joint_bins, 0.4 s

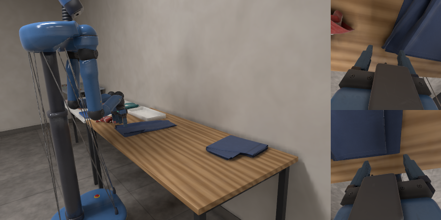R joints -43 -5 110 -1 -101 42, 330 11 98, 7 3 -100, 1 -100 -3, 88. L joints 10 -15 113 3 -95 -9, 350 251 64, 5 -4 -100, 1 -100 4, 68. Torso joints 776. Base. Camera -246 -1666 628, 48 84 -24, 86 -51 -5

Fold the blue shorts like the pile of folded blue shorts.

128 128 128 128 128 128 238 130 132 101 128 150 125 183 128 128 128 128
